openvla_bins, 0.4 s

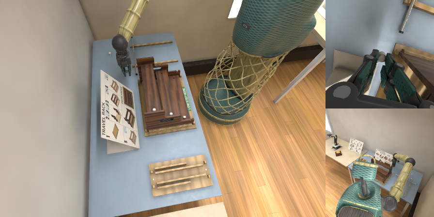R -234 -241 1181, 0 49 87, 99 -15 9, 17. Base. Camera 1059, 0 -49 -87

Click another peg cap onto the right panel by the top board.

174 120 68 128 128 128 15 128 128 128
